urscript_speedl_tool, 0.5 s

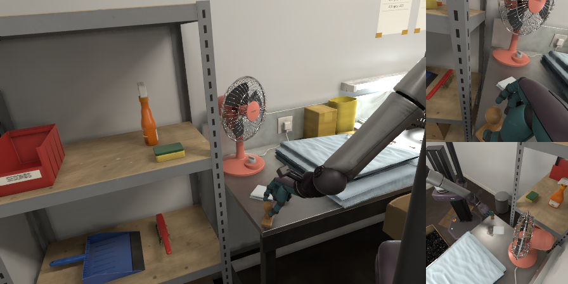R 128 517 718, -51 86 9, -6 -14 99, 33, tips 15 13 124, 15 80 125, 6 44 74, -10 40 66, -21 39 60. Camera 1382, -3 38 93, 100 8 0

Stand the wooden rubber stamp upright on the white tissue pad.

speedl(in_tool([0.000, 0.000, 0.000, 0.00, 0.00, 0.00]), a=5)
rq_move(200)
set_thumb([0.000, 0.007, 0.000])
set_index([0.000, -0.009, 0.000])
set_middle([0.000, 0.000, 0.000])
set_ring([0.000, 0.000, 0.000])
set_little([0.000, 0.000, 0.000])
